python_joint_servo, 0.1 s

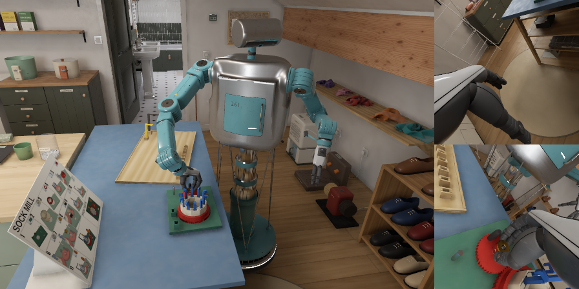R joints 70 15 -88 45 109 -89 -123, 457 -135 57, 0 0 -100, -85 52 0, 22, tips 16 27 124, 24 64 124, 7 64 124. L joints -45 14 34 144 38 -73 -4, 192 365 89, -14 -3 -99, -99 -5 14, 96, tips 15 12 123, 21 -106 124, 4 -106 125. Torso joints 393. Base. Camera 1375 311 794, -84 -30 -45, -34 94 1
right.servo_j([1.218, 0.259, -1.537, 0.778, 1.900, -1.559, -2.141])
right.gripper.move(0.022)
right.move_thumb(0.016, 0.027, 0.124)
right.move_index(0.024, 0.064, 0.124)
right.move_middle(0.007, 0.064, 0.124)
left.servo_j([-0.787, 0.246, 0.599, 2.508, 0.669, -1.271, -0.076])
left.gripper.move(0.096)
left.move_thumb(0.015, 0.012, 0.123)
left.move_index(0.021, -0.106, 0.124)
left.move_middle(0.004, -0.106, 0.125)
torso.move(0.393)
base.move(0.000, 0.000, 0.000)

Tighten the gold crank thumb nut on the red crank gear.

right.servo_j([1.190, 0.430, -1.521, 1.024, 1.950, -1.310, -1.777])
right.gripper.move(0.006)
right.move_thumb(0.017, 0.046, 0.119)
right.move_index(0.023, 0.058, 0.123)
right.move_middle(0.006, 0.058, 0.122)
left.servo_j([-0.788, 0.247, 0.600, 2.509, 0.670, -1.272, -0.076])
